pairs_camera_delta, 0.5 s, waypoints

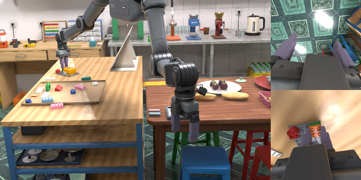R -515 -177 2598, 4 95 32, 65 -27 71, 25. L 167 146 1221, 3 95 31, -46 -26 85, 94. Base. Camera 1527, -3 -95 -31

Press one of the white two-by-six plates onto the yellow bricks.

R: position x=-3 y=-8 z=-8 rotation rx=+0.1 ry=-0.2 rz=+0.5 grip=+15 | L: position x=+0 y=+0 z=+0 | base forward=+0 left=+0 turn_left=+0.0
